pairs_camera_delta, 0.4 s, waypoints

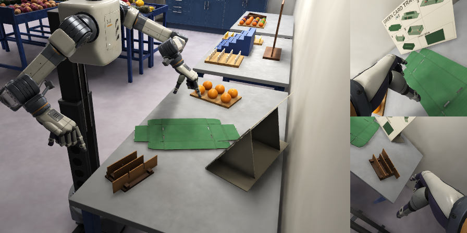R -352 96 947, -5 86 50, 98 14 -15, 72, tips 15 -12 123, 15 106 124, 6 44 75, -10 40 66, -22 39 60. L 58 -107 1339, -5 86 50, -97 -16 17, 72, tips 15 12 123, 15 -106 124, 6 -44 74, -10 -40 66, -22 -39 60. Base. Camera 1624, 4 -87 -50

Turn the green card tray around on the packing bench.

R: position x=+130 y=+4 z=+99 rotation rx=+0.2 ry=-10.7 rz=-1.6 thumb thumb_x=+0 thumb_y=+0 thumb_z=+0 index index_x=+0 index_y=+0 index_z=+0 middle middle_x=+0 middle_y=+0 middle_z=+0 ring ring_x=+0 ring_y=+0 ring_z=+0 little little_x=+0 little_y=-1 little_z=+1 | L: position x=-53 y=+36 z=+149 rotation rx=+2.1 ry=-1.4 rz=+9.6 thumb thumb_x=+0 thumb_y=+0 thumb_z=+0 index index_x=+0 index_y=+0 index_z=+0 middle middle_x=+0 middle_y=+0 middle_z=+0 ring ring_x=-1 ring_y=+0 ring_z=+0 little little_x=+1 little_y=+0 little_z=+0 | base forward=+0 left=+0 turn_left=+0.0
